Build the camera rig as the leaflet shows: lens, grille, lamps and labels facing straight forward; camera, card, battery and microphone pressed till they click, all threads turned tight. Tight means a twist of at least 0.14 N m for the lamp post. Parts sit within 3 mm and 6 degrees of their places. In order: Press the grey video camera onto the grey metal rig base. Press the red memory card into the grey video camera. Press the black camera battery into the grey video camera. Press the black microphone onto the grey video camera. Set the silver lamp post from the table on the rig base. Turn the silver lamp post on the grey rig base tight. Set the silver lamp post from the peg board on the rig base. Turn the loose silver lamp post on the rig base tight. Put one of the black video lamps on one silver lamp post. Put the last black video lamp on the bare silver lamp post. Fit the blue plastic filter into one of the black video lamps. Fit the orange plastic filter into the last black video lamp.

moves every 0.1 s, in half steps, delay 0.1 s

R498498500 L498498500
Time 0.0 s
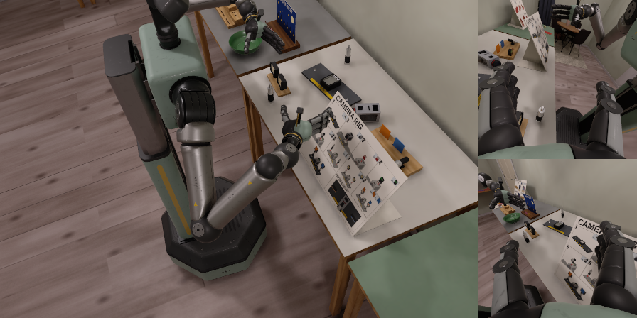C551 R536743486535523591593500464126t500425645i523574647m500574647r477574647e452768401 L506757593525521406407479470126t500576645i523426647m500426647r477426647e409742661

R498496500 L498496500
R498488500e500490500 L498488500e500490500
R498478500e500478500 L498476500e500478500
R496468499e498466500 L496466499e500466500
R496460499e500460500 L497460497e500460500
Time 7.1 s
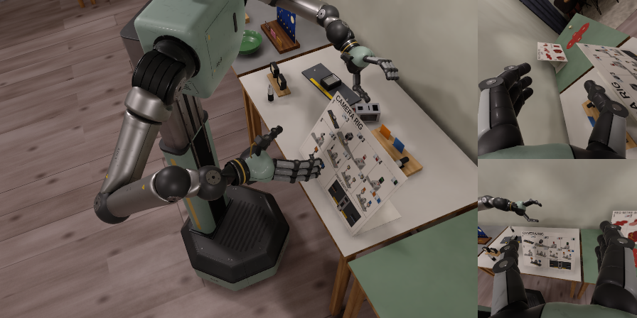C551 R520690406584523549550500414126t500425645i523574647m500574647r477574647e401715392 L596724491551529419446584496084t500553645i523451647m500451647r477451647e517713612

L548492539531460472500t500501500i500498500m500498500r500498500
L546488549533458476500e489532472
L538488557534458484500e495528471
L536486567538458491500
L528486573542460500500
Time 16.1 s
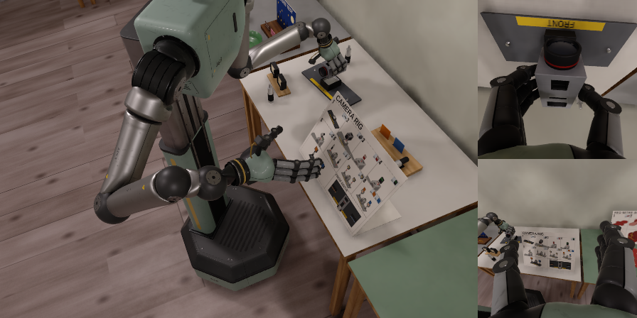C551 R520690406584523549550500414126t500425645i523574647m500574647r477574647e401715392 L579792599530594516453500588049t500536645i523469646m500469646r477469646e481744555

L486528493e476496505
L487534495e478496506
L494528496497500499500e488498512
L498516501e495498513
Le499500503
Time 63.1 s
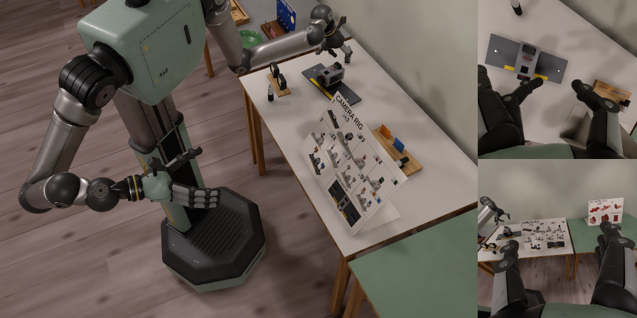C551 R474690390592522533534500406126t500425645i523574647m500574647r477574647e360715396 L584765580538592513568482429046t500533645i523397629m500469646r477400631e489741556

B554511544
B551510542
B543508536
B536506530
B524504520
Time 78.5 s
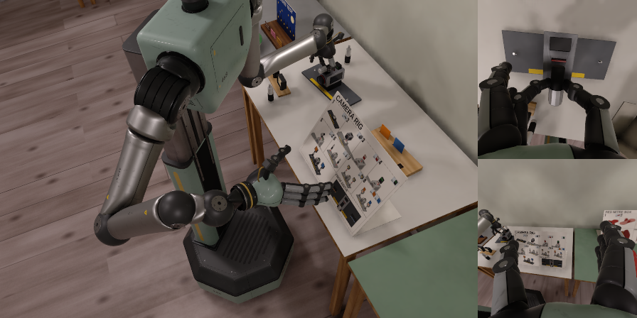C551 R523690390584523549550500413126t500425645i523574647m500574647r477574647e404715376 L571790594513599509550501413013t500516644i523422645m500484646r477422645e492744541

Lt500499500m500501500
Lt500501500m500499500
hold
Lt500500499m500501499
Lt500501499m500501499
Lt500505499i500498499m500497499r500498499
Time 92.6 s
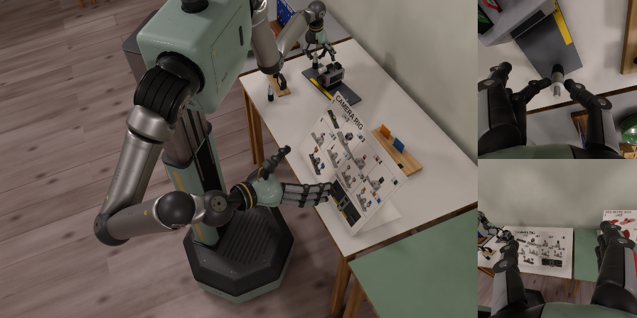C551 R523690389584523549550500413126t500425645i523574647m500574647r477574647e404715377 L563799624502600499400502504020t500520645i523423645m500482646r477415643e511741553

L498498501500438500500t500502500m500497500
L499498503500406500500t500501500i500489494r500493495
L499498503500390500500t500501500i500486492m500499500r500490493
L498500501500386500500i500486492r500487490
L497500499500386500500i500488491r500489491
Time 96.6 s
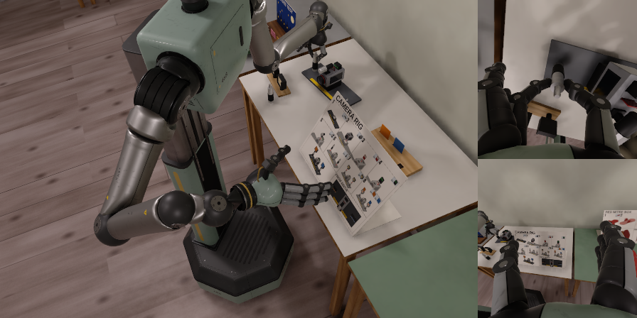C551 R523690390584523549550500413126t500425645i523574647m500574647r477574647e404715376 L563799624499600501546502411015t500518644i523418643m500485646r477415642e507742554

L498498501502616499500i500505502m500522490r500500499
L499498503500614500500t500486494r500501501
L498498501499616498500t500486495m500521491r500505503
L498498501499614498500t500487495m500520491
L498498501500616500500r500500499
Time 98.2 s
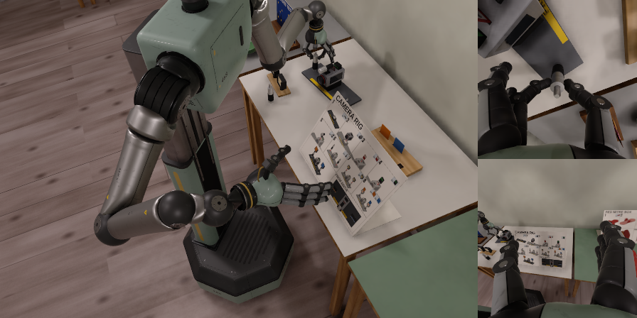C551 R523690390584523549550500413126t500425645i523574647m500574647r477574647e404715376 L563799624502600499403502522016t500518644i523423645m500484646r477422645e513740556

L497498499500482500500
L498500501500472500500t500501500
L498500501500438500500t500501500m500499500r500501500
L498498501500404500500t500503500m500498500r500501500
L498498501500386500500t500503500m500497500
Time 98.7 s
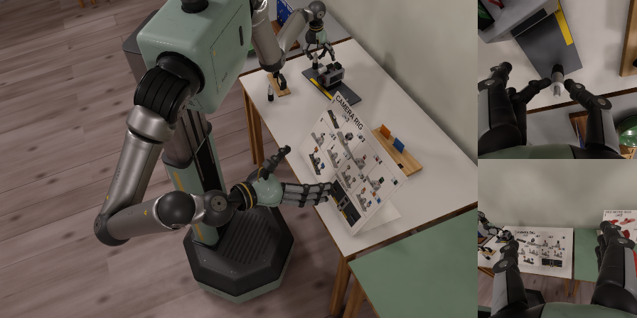C551 R523690390584523549550500413126t500425645i523574647m500574647r477574647e404715376 L563799624502600499401501484021t500520645i523423645m500481647r477421645e511741554

L499498503502382499500t500502500
L498500501502386499500i500488494r500488493
L498498501500386500500t500501500i500486492m500499500r500483490
L498498501499386498500i500483490r500483489
L498500501500384500500t500501500i500485490r500487491
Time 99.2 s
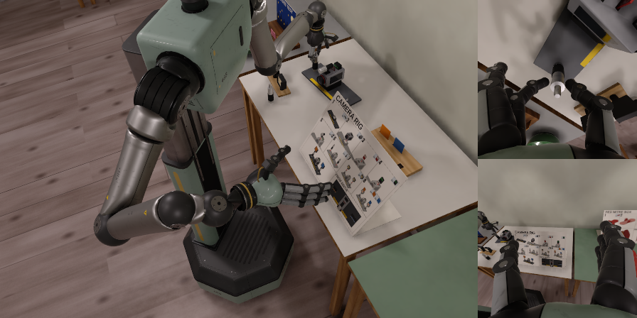C551 R523690390584523549550500413126t500425645i523574647m500574647r477574647e404715376 L563799624501600501470501405026t500523645i523412640m500479647r477409638e508742552

L497500499500386500500i500489492r500491493
L498498501500384500500i500493495
L500498500500384500500r500498498
L500500500501384502500i500497497r500498498
L498500501501388502500i500498498
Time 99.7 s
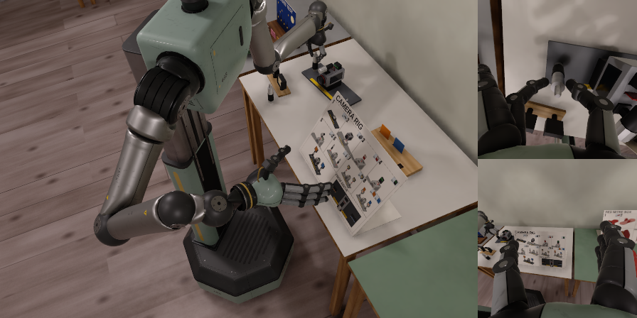C551 R523690390584523549550500413126t500425645i523574647m500574647r477574647e404715376 L563799624499600501572501430027t500523645i523399630m500478647r477400631e508741556

L498500501500386500500
L498498501500384500500r500497497
L498498501500384500500
L498498501500384500500r500497497e512492516
L499500498500384500500
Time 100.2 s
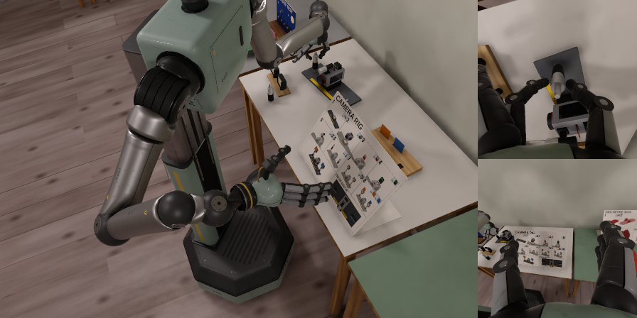C551 R523690390584523549550500413126t500425645i523574647m500574647r477574647e404715376 L563799624498600499595502531027t500523645i523397629m500478647r477400631e511739560

L500498500500384500500
L500498500500394500500
L498500501498432501500
L498500501498478501500
hold
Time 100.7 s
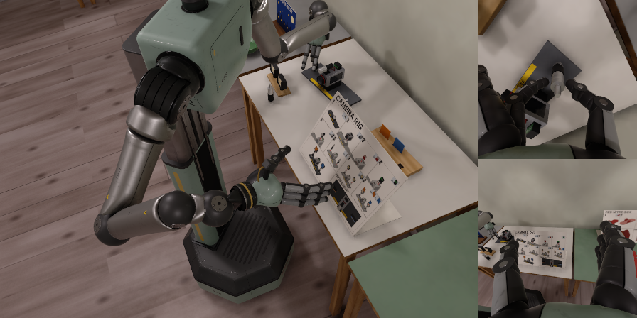C551 R523690390584523549550500413126t500425645i523574647m500574647r477574647e404715376 L564799624499600498539503592027t500523645i523397629m500478647r477400631e515737564

hold
L496498500501508502500t500499500m500502500r500497498
L498500501501514502500t500495500m500505500
L498500501500520500500
L498498501500530500500t500499500m500501500
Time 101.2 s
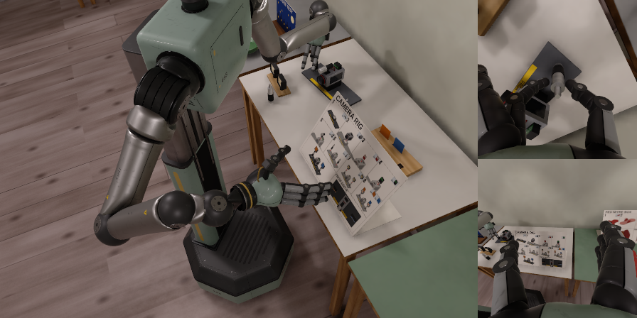C551 R523690390584523549550500413126t500425645i523574647m500574647r477574647e404715376 L564799624498600498545503589022t500521645i523397629m500481647r477398630e514737564

L496498502500564500500t500492497i500502502m500513495r500502501
L497498499499598498500t500482493i500506505m500527487r500506505
L497500499500612500500t500477489m500535481r500506505
L498498501500614500500t500478490i500506505m500531483r500506505
L498498501500618500500t500480491i500506505m500529485r500506505
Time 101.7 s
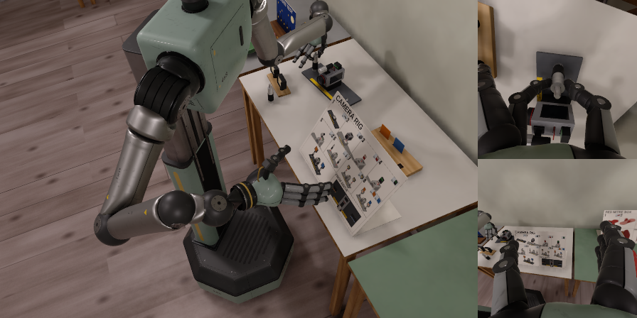C551 R523690390584523549550500413126t500425645i523574647m500574647r477574647e404715376 L563799624497600500595503532015t500518644i523402633m500485646r477403634e510739560

L496498502500618500500t500482492i500506505m500527487r500507505
L496498502500612500500t500483493i500507505m500526488r500507504
L496498502499612498500m500524488r500507504
L496498502499616498500t500484494m500524489r500507504
L498498501500616500500t500485494i500503502m500523490r500507504
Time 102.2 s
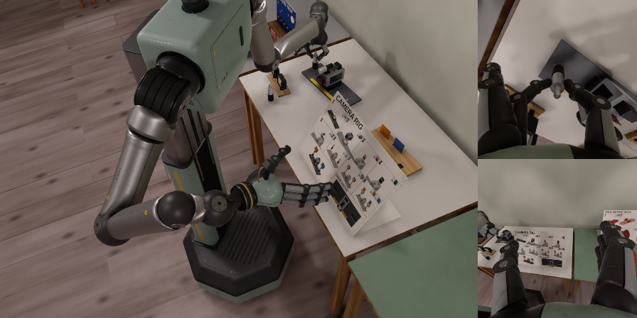C551 R523690390584523549550500413126t500425645i523574647m500574647r477574647e404715376 L563799624498600502579503439015t500518644i523410640m500485646r477412640e507741556

L498498501500616500500i500503502m500522490r500507504
L496498502500616500500r500506503
L496498502500616500500t500486495m500520491r500505502
L496498502498612501500
L496498502498616501500t500487495m500519492
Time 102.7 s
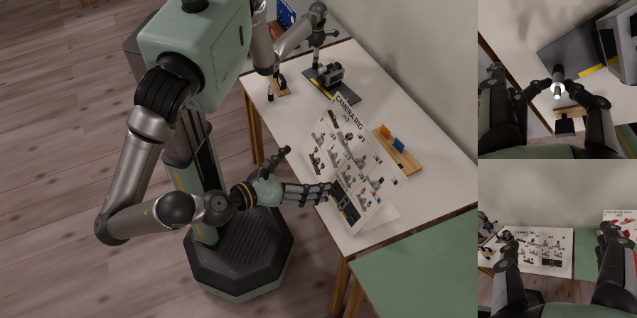C551 R523690390584523549550500413126t500425645i523574647m500574647r477574647e404715377 L563799624500600502471502404016t500518644i523414642m500485646r477422645e507742552

L496498502500616500500
L496498502500614500500m500518492
L496498502498618501500t500488495
L496498502498614501500m500517493e523490520
L496498502498608501500t500489496
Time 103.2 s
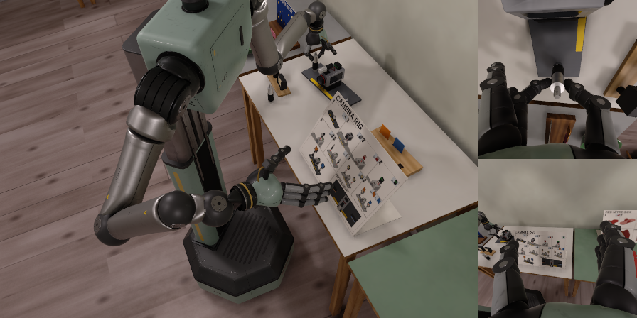C551 R523690390584523549550500413126t500425645i523574647m500574647r477574647e404715377 L563799624502600500404502472016t500518644i523414642m500484646r477423645e510741553

L496498500500568500500
L498498501t500488495m500519492
hold
L498498501498498501500
hold
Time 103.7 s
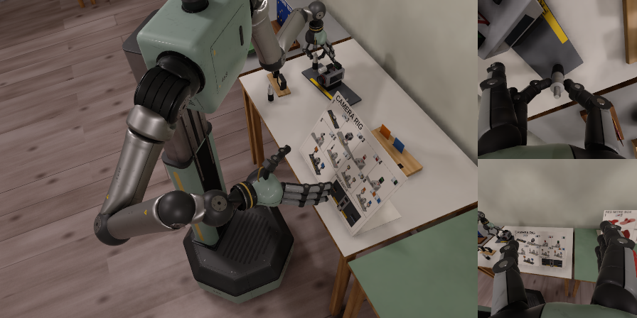C551 R523690390584523549550500413126t500425645i523574647m500574647r477574647e404715377 L563799624502600499403502523016t500518644i523414642m500484646r477423645e513740556

hold
L498498501500494500500t500491497m500515495
L498498501500488500500t500497499m500505498
L498498501500484500500t500501500m500499500
L498500501500472500500
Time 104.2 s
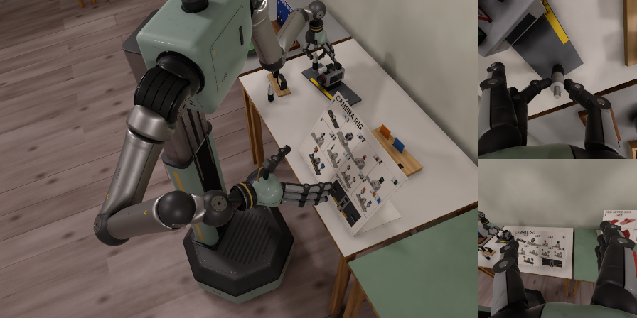C551 R523690390584523549550500413126t500425645i523574647m500574647r477574647e404715377 L563799624502600499402502517017t500519645i523414642m500483646r477423645e513740556

L498500501500438500500t500501500
L498498501502404499500m500500499
L498498501502386499500t500503500m500498500
L498498501500384500500m500497500
L498500501499384498500t500503499m500498500
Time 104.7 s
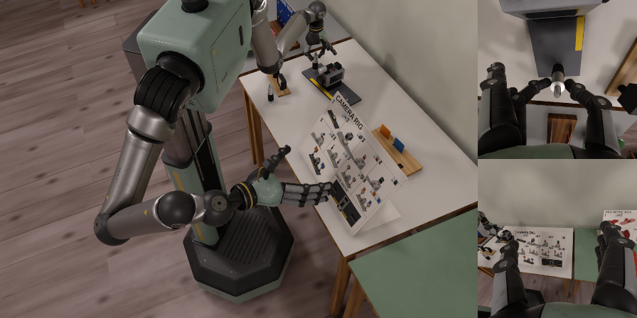C551 R523690390584523549550500413126t500425645i523574647m500574647r477574647e404715377 L563799624501600501417501444022t500521645i523414642m500481646r477423645e509741553

L498498501502384499500t500501500i500493495m500498500r500489495
L498498501502384499500t500501500i500489492r500486493
L498500501502384499500i500488491r500486492
L497500499500384500500i500490492m500499500r500487491
L498500501500384500500i500493494r500488491
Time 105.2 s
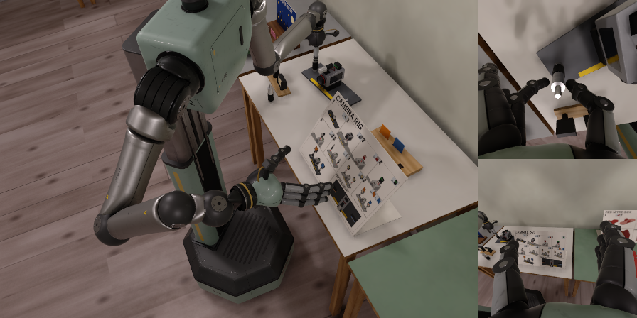C551 R523690390584523549550500413126t500425645i523574647m500574647r477574647e404715377 L563799624500600502513502401026t500523644i523404634m500479646r477409638e507742553

L498500501500386500500r500491493
L498498501502386499500r500494495
L498498501502386499500
L498500501500386500500i500499499
L498498501500386500500e510494515
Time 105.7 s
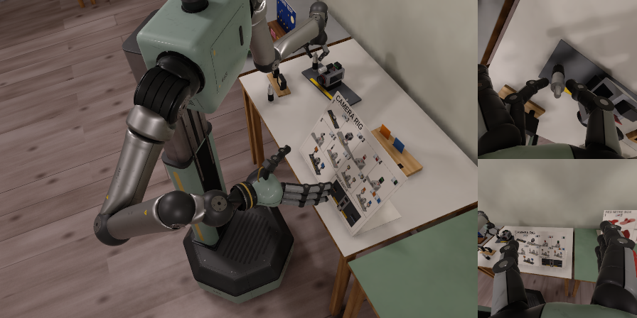C551 R523690390584523549550500413126t500425645i523574647m500574647r477574647e404715377 L563799624498600501590502456027t500523644i523398630m500478646r477398630e508741556

L497500499500384500500
L498498501500386500500
L500498500500386500500
L500500500500384500500
L500500500502394499500
